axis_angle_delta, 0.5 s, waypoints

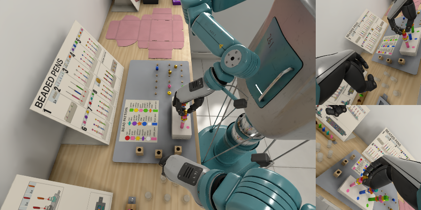R 360 98 172, 0 1 -100, 100 0 0, 4, tips 14 37 124, 24 58 125, 5 54 124. L 393 312 212, 0 -1 -100, -86 51 0, 13, tips 17 -27 106, 17 -66 107, 6 -44 74. Base. Camera 438 398 660, 2 -55 -84, -100 -3 -1

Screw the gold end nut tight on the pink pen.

right position: -0.1 0.0 0.1; rotation: -0.16 -0.01 -0.99 4.0; gripper: 0.0; thumb: 0.6 1.5 -0.6; index: -0.3 -1.2 -0.5; middle: 0.0 -0.3 -0.2
left position: 0.0 0.0 0.0; gripper: 1.3; thumb: 0.0 0.0 0.0; index: 0.0 0.0 0.0; middle: 0.0 0.0 -0.1
